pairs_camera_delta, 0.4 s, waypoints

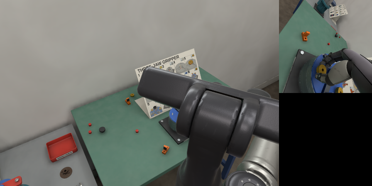R 250 127 1006, 5 73 68, -100 4 3, 18, tips 12 23 104, 20 53 105, 5 54 105, -9 36 47. Base. Camera 1721, -5 -77 -64

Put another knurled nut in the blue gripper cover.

position x=+1 y=+1 z=+0 rotation rx=-1.0 ry=+17.2 rz=+14.6 grip=-14 thumb thumb_x=+1 thumb_y=+18 thumb_z=-5 index index_x=-2 index_y=-7 index_z=-2 middle middle_x=+0 middle_y=-8 middle_z=-4 ring ring_x=+0 ring_y=+0 ring_z=+0 | base forward=+0 left=+0 turn_left=+0.0
